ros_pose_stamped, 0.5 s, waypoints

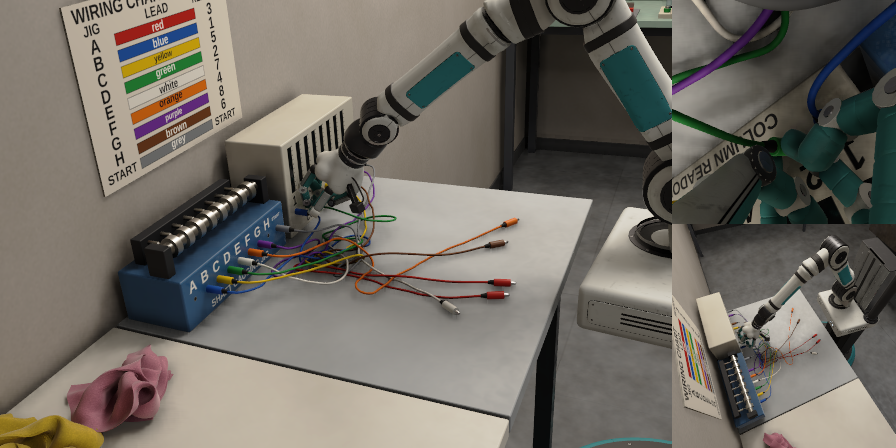R 726 104 51, 64 3 -77, 77 1 64, 18, tips 0 28 100, 26 -8 108, 9 -3 135, -13 0 137, -26 -9 108. Camera -70 1227 666, 50 -75 -43, -85 -52 -8
pose: {position: {x: 0.7256, y: 0.1036, z: 0.0507}, orientation: {x: 0.657, y: 0.673, z: 0.249, w: 0.233}}
gripper: {position: 0.0176}
thumb: {thumb_x: 0.0000, thumb_y: 0.0279, thumb_z: 0.0998}
index: {index_x: 0.0256, index_y: -0.0080, index_z: 0.1082}
middle: {middle_x: 0.0093, middle_y: -0.0032, middle_z: 0.1351}
ring: {ring_x: -0.0125, ring_y: 0.0003, ring_z: 0.1368}
little: {little_x: -0.0262, little_y: -0.0087, little_z: 0.1083}

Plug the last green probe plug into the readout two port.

pose: {position: {x: 0.7339, y: 0.1063, z: 0.0523}, orientation: {x: 0.626, y: 0.687, z: 0.204, w: 0.307}}
gripper: {position: 0.0023}
thumb: {thumb_x: 0.0000, thumb_y: 0.0279, thumb_z: 0.0999}
index: {index_x: 0.0257, index_y: -0.0079, index_z: 0.1083}
middle: {middle_x: -0.0071, middle_y: 0.0022, middle_z: 0.1315}
ring: {ring_x: 0.0066, ring_y: 0.0025, ring_z: 0.1312}
little: {little_x: -0.0260, little_y: -0.0086, little_z: 0.1088}
